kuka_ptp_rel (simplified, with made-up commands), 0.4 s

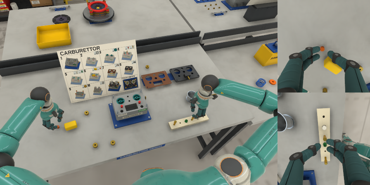R joints 93 97 -68 120 -79 84 45, 417 -338 94, -2 0 -100, -100 -2 2, 14, tips 0 -16 145, 12 15 146, -12 15 147. L joints 93 74 -70 82 -87 86 -19, 566 361 46, -1 1 -100, 68 -73 -1, 19, tips 0 19 145, 12 -17 146, -12 -18 146. Torso joints 413. Base. Camera 24 136 932, 56 -22 -80, -29 -96 6

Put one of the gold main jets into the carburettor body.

R: PTP_REL {A1 -1.31, A2 0.70, A3 -0.53, A4 0.17, A5 -0.77, A6 -1.49, A7 -0.85}
R: GRIP(13.7)
L: PTP_REL {A1 0.02, A2 0.05, A3 0.00, A4 0.13, A5 -0.01, A6 0.01, A7 0.09}
L: GRIP(19.1)
